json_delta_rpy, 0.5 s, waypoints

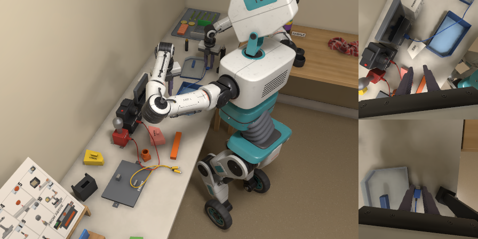R 488 -190 799, 5 -12 -99, -92 -39 0, 26. L 301 313 982, 9 -3 -100, -35 -94 0, 32. Base. Camera -542 977 1928, 52 -46 -72, -66 -75 0

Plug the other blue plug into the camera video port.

{"right": {"position": {"x": -5.1, "y": 15.3, "z": -4.0}}, "left": {"position": {"x": 0.5, "y": -0.7, "z": 0.4}, "rotation": {"roll": -0.1, "pitch": 0.0, "yaw": 0.3}}}
